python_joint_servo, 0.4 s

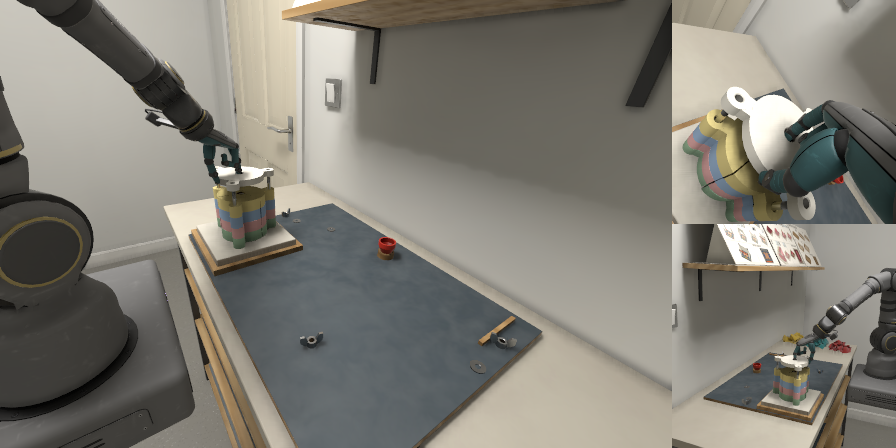R joints -36 -4 16 125 -41 32 66, 345 283 194, 3 0 -100, 96 29 3, 23, tips 13 18 104, 13 68 105, 6 38 52. Torso joints 570. Base. Camera 169 -379 409, 53 72 -45, 82 -57 5
arm.servo_j([-0.626, -0.065, 0.284, 2.188, -0.712, 0.562, 1.146])
arm.gripper.move(0.023)
arm.move_thumb(0.013, 0.018, 0.104)
arm.move_index(0.013, 0.068, 0.105)
arm.move_middle(0.006, 0.038, 0.052)
torso.move(0.570)
base.move(0.000, 0.000, 0.000)

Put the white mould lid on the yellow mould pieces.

arm.servo_j([-0.623, -0.054, 0.289, 2.202, -0.748, 0.545, 1.186])
arm.gripper.move(0.007)
arm.move_thumb(0.015, 0.040, 0.098)
arm.move_index(0.015, 0.045, 0.100)
arm.move_middle(0.006, 0.038, 0.053)
